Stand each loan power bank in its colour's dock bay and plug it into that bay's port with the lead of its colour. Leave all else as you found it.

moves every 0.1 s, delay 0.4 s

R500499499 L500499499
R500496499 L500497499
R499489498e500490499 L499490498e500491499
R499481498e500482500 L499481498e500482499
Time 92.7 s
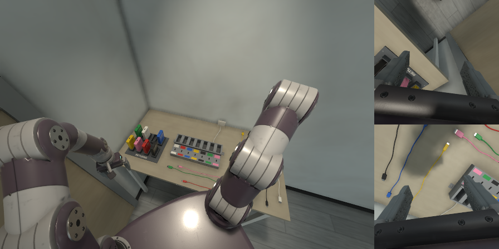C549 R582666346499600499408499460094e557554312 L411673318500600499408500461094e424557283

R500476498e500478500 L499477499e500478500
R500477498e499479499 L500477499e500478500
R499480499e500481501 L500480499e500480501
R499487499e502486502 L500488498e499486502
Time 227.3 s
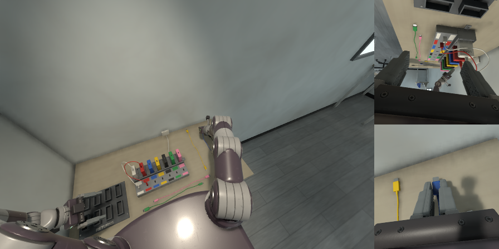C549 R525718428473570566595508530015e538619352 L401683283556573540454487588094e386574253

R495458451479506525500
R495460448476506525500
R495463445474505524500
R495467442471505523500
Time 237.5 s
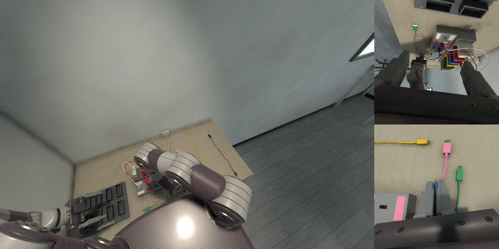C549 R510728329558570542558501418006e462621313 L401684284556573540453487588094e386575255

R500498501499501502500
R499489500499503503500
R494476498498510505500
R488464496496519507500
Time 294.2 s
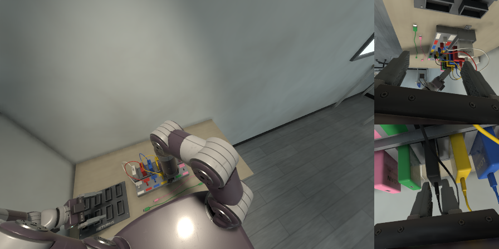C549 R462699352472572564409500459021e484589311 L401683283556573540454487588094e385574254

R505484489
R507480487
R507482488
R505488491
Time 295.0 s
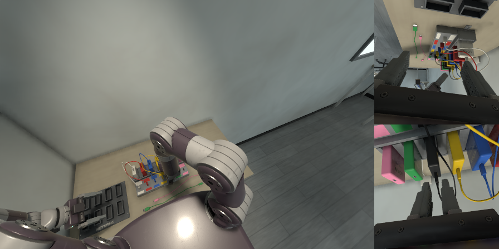C549 R465691346472573563409500459021e486580307 L401683283556573540454487588094e385574255

R501498499
R501493499
R501487499
R502480499
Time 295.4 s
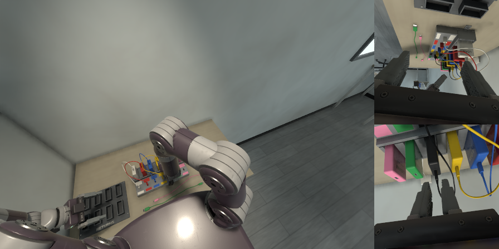C549 R465690345472573563409500459021e486579305 L401683283556573540454487588094e385574255

R502476500
R502478500
R501484500
R501491500
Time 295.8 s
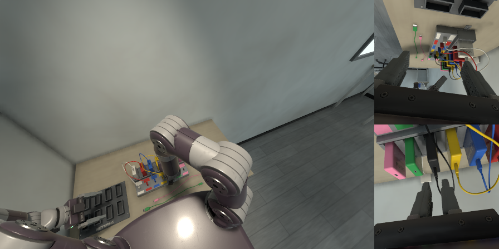C549 R465687345472573563409500459021e487576304 L401683283556573540454487588094e385574255

hold
hold
hold
B499496500
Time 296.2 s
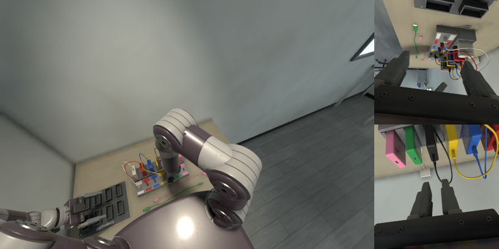C549 R465678345472573563409500459021e491568302 L401683283556573540454487588094e385574255

B497484500
B494469500
B492456500
B490450500
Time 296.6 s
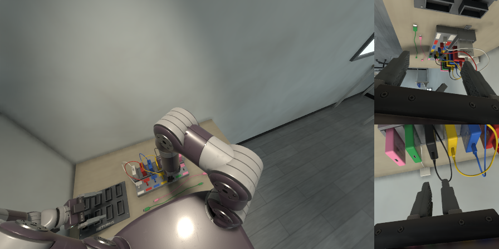C549 R465677345472573563409500459021e492567301 L401683283556573540453487588094e385574255

B490451500
B492459500
B495472500
B498488500
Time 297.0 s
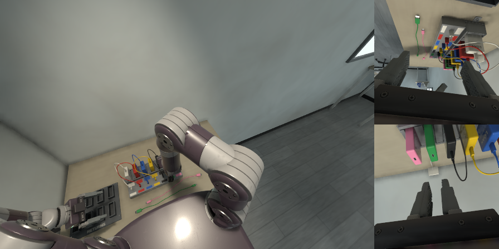C549 R467677346472573563409500459021e491567302 L402683284556573540454487588094e385574255

hold
hold
hold
hold
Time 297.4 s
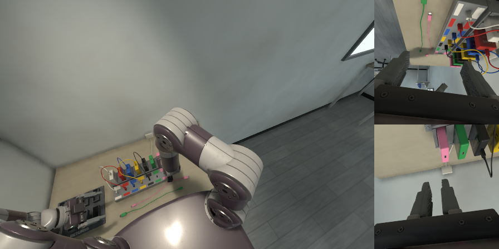C549 R464677345471572563409499459021e488567301 L399683283555573540454487588094e382574254

hold
hold
hold
hold
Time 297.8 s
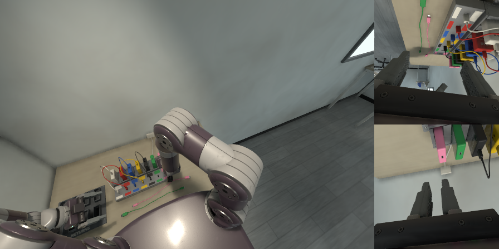C549 R466677345472573563409500459021e493567302 L401684284556573540453487588094e387574255

R498500495497498494525 L497499491
R496501489494495487500 L493499481
R491502479491490478500 L486499470
R486502472488484472500 L482500462
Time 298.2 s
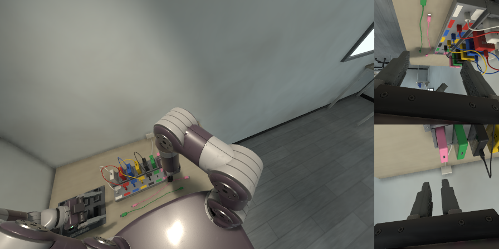C549 R465677345472573563409500459021e491567301 L401683283556573540454487588094e385574255

R482502470487479473500 L485500468
R482502471487475476500 L490500478
R484502473488471479500 L496500487
R484502473490466483500
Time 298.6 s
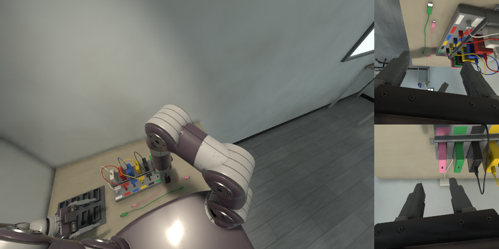C549 R462678339485584552416518448046e487563300 L395683274555573541453487587094e383574248

R483501473492461486500 L501499499
R482500474493457488500
R482500476495455490500
R483500479497455493500
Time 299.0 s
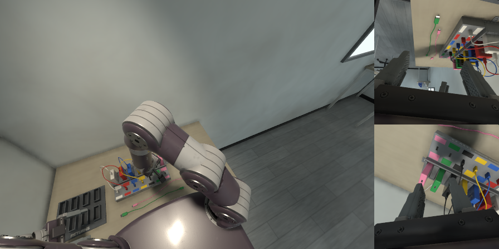C549 R454679327499594534452529417046e478559298 L392684265556573541453487587094e381575241

R484500480499455496500
R485500481502454498500
R485499482503455500500
R485498483504457501500
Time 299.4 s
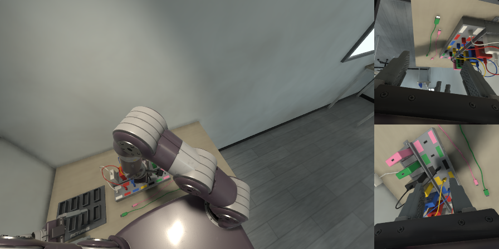C549 R446679316497597524517525405046e474559294 L392684265556573540453487588094e381575241

R486498485505458502500
R487499486506461503500e502501495
R489498487507463503500
R488499487509461504500
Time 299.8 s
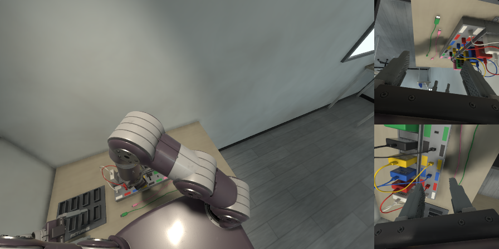C549 R438679308484597521574526438046e473559290 L392684265556573540454487588094e381575241

R487500486510458506500
R489503488511458507500
R492506490512459507500
R492508490512459508500
